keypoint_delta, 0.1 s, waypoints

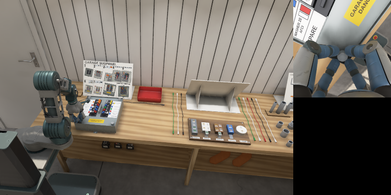R -471 1048 994, 0 100 0, -35 0 -94, 23, tips 0 -21 156, 21 0 156, 0 21 157, -21 0 157. Base. Camera 1939, 1 65 76, 100 -1 0

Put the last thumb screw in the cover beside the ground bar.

R500489501502501502499500493t500502501i497500501m500502501r503500501 B500500500
